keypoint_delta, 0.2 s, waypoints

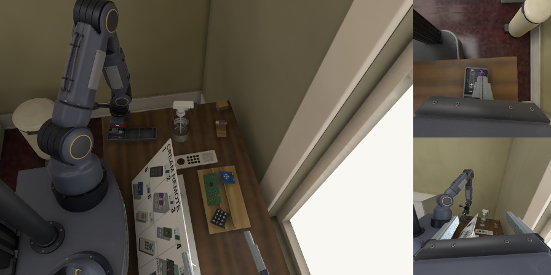R 64 583 143, -26 10 96, 93 -22 28, 110. L -293 1036 718, -26 97 -1, -9 -1 100, 0. Base. Camera 1069, 6 83 56, 100 -7 0

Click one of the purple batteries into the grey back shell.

R500500500500500501500500501 L498502500500501503501500493 B500500500
